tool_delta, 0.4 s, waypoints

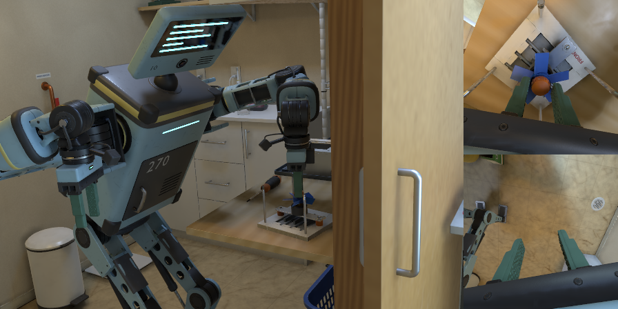R -330 369 972, 0 100 0, -18 0 -98, 50. L 147 445 1255, 0 100 0, 19 0 98, 33. Base. Camera 542, -2 26 97, 100 7 0

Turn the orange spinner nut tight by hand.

R500499500501500499500 L500500501500500465467 B500500500
